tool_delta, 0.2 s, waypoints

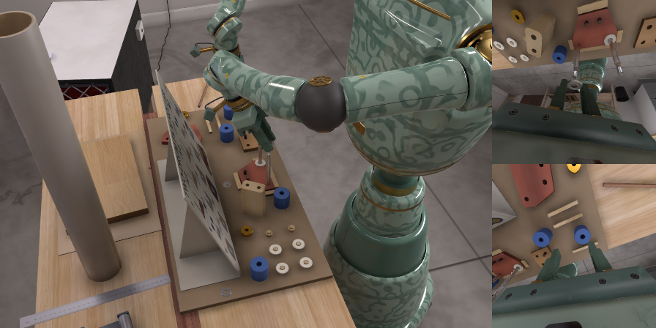R -73 845 1156, 1 100 1, -8 -1 100, 52. L 29 789 885, 45 89 -9, 19 0 98, 26. Base. Camera 959, -2 70 72, 100 3 0

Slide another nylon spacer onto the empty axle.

R500500500 L501499501500500500474
